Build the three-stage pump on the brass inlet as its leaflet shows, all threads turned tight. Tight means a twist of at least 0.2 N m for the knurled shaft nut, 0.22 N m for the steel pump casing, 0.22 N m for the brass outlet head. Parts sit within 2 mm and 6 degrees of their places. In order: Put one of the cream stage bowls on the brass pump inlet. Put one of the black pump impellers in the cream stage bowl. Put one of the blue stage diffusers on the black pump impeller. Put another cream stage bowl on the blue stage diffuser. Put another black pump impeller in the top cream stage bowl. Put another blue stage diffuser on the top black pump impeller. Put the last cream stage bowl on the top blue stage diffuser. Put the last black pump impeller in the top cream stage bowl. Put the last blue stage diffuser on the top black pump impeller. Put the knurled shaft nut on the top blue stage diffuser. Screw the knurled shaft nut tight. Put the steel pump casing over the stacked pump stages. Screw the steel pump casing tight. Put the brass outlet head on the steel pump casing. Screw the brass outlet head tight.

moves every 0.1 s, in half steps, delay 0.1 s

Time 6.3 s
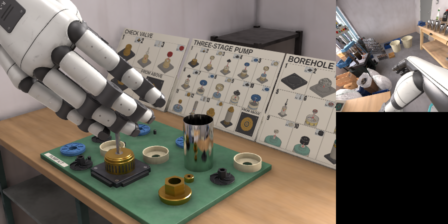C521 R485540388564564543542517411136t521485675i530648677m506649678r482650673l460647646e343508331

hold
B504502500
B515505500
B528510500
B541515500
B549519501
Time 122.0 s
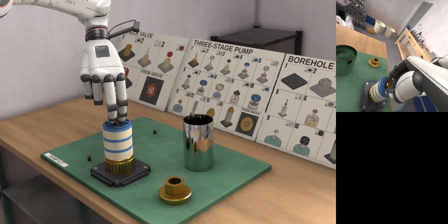C521 R462601509500600499533499406020t521545677i534587678m509585678r487561580l468559572e414513444

R499496497501400498500i500506500m501507500r499500505l501500504
R497494497503400499500t500498500i500503500r500498505l501498505
R498494495503400499500m500502500r500497509l502497508
R498494493503402499500r500498507l501498506
R498496495503404499500r500499506l500500504
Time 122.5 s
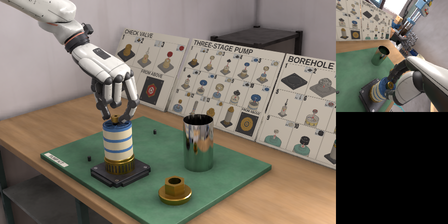C521 R462601509500600499596500472031t521540677i534592678m509593678r486558586l469556578e404501421

R498496495503412499500l500500503
R500496494503418499500r500500503
R501496496503430499500r500500502
R501496496504448500500l501500501
R501496496504458501500
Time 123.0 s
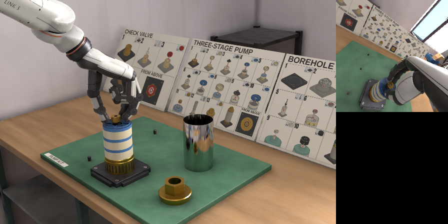C521 R461601509500600498586501551031t521540677i534592678m509592678r486557593l469556584e399498400

R501496496502462501500
R501498496502462501500
R501498496502462501500
R503496497502464501500
R503496499502466501500
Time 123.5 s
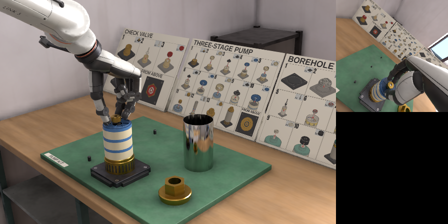C521 R461601509501600499561501579031t521540677i534592678m509592678r486557594l470556584e397497397

R503498499502466501500
R503498499502466501500
R501498496501464503500
R501500496501460503500
R501500498501456503500
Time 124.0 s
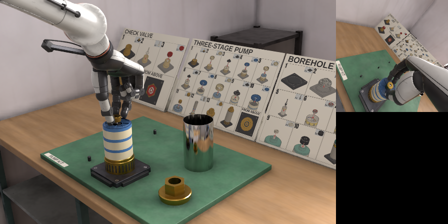C521 R462601508501600499532501595031t521540677i534592678m509592678r486557594l470556584e399497399

R502498501501454503500
R502498501501452503500
R501498498499446502500
R501498498499434502500
R503498499499426502500
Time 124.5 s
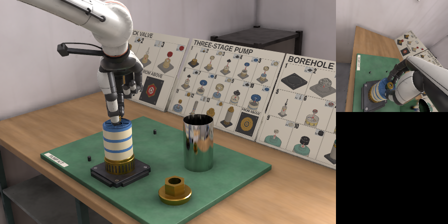C521 R462601508501600499487501599030t521540677i534592678m509592678r486557594l470556584e406498406

R503500499499414504500
R503500499499406504500
R502500501499416504500
R500500500497436503500
R498500499497462503500
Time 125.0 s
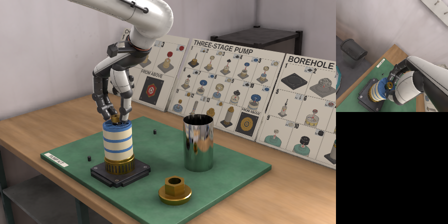C521 R463601509502600501420501560030t521540677i534592678m509592678r486557594l470556584e422505422

hold
hold
hold
hold
Rt500507499i500495500m500495500
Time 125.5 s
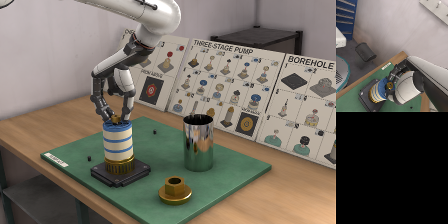C521 R463601509501600499411501546030t521540677i534592678m509592678r486557594l470556584e426508426

Rm500490500
R499498497500502500500i500495500m500495500
R499498497500508500500t500499500i500495500m500495500
R500498496500522500500t500503499i499499499m500499499
R500498496500540500500t501509497i499497498m500496498r500500496l500500497
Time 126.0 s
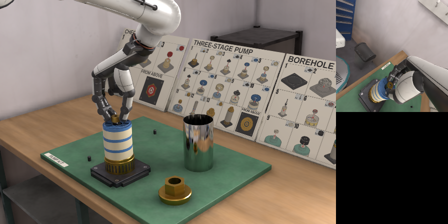C521 R463601509500600499413501549020t521545677i534586678m509586678r486557594l470556584e426508426

R501498496500568500500t501513496i499496498m500495497l501500496
R500496496501588498500t502513497i499495499m500494498r500500496l501501496
R497496497503588497500t502513497i499494499m499493498r500500496l501501496
R497496497503582497500t502514496m499492497r500500496
R499496497503572497500t502515496i499493498r500501496l500501497
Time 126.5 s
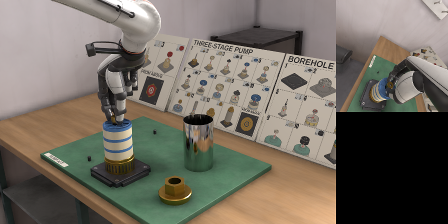C521 R462602508499600498466502594017t521547676i534585678m509585678r486557588l470557579e410500410

R499496497503562497500m500492497r500501496l500501497
R499496497501554496500
R497498497500550496500r500501496l500501497
R496498499501546498500
R498498499501542498500
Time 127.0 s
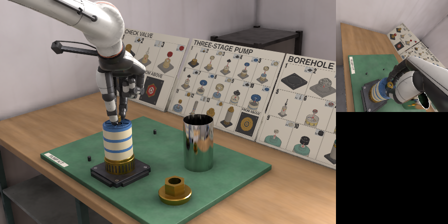C521 R462602508499600499516502599016t521547676i534585678m509585678r486558583l470558575e402498402

R498498499501536498500r499502498l500501499
R498498499499536497500
R498498499499536497500
R498498499501536498500
R498498499501536498500
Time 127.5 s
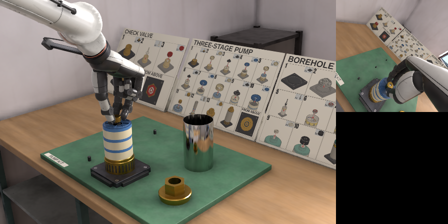C521 R462601509499600499551501586016t521547676i534585678m509585678r486560580l469560573e398497398

R498498499499536497500
R498498499498536499500
R498498499498536499500
R498498499499538497500
R498498499499548497500
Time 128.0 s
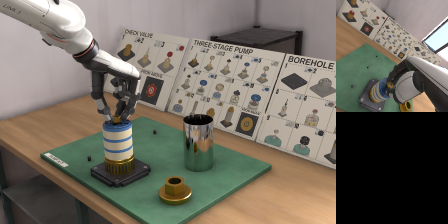C521 R462601509499600500579501561016t521547676i534585678m509585678r486560580l469560573e398497398

R499498502498564499500
R499498502498574499500
R499498502498586499500
R499498502498594499500
R501498503498598499500
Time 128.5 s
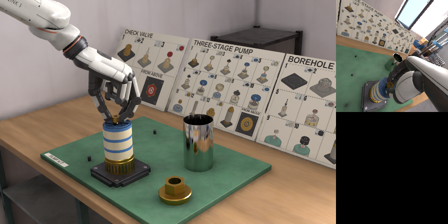C521 R462601509500600501600500506016t521547676i534585678m509585678r486560580l469560573e401499409

R501498503496598500500
R502498501497596501500
R502498501497598501500
R502498501497598501500
R502498501497596501500
